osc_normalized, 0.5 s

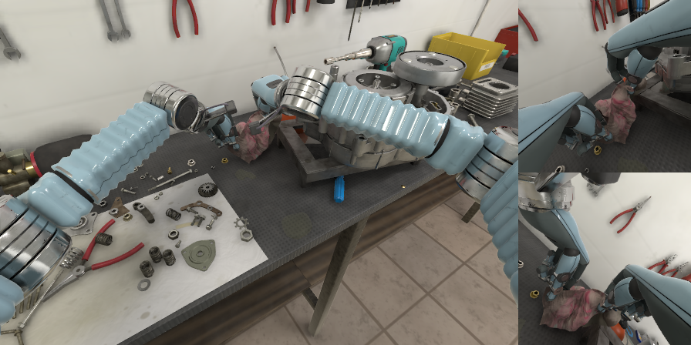R 675 -228 1028, 23 -17 -96, 97 9 22, 0, tips 17 83 125, 18 95 128, 6 70 80, -10 65 58, -22 62 51. L 674 -148 964, -22 -33 -92, -93 35 10, 0, tips 17 -81 126, 18 -96 128, 6 -63 78, -8 -50 82, -21 -61 53. Head -19 41. Camera 126 -27 1357, 71 -24 -66, -32 -95 0

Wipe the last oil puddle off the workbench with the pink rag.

[-0.156, 0.059, -0.134, -0.031, 0.101, 0.003, 1.00, 0.000, 0.000, 0.000, 0.000, 0.000, 0.000, 0.000, 0.000, 0.000, 0.000, 0.000, 0.000, 0.000, 0.000, 0.000, -0.130, -0.019, -0.215, 0.106, 0.243, -0.003, 1.00, 0.000, 0.000, 0.000, 0.000, 0.000, 0.000, 0.000, 0.000, 0.000, 0.003, -0.010, -0.037, 0.000, 0.000, 0.000, 0.000, 0.000]
